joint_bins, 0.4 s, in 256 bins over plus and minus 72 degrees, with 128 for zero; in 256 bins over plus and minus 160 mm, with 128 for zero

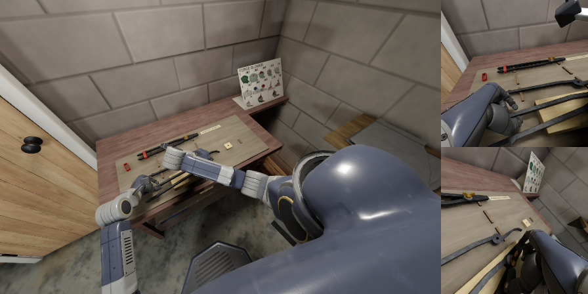R joints 14 34 -58 85 -10 -114 100, 488 -153 57, 2 -2 -100, 40 -92 3, 25, tips 15 18 107, 16 74 107, 6 43 67, -10 42 59, -22 40 53. L joints -31 4 22 101 12 -60 25, 489 58 52, 7 -50 -87, -99 -14 0, 6, tips 15 -32 125, 16 -61 125, 6 -43 75, -10 -40 66, -22 -40 60. Torso joints 651. Base. Camera 99 -39 667, 55 -32 -77, -51 -86 0

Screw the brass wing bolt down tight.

119 124 143 130 118 126 119 68 128 128 128 128 129 128 128 128 131 128 127 132 129 127 131 128 128 128 128 128 128 128 16 128 128 128 128 128 128 128 128 128 128 128 128 128 128 128 128 128 128 128
